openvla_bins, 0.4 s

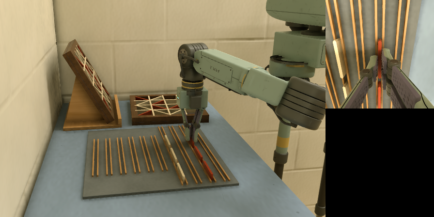R 86 80 1079, -1 95 32, 99 -5 16, 6. Base. Camera 1281, 0 -95 -32

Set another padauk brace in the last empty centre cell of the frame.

128 125 127 128 128 128 0 128 128 128
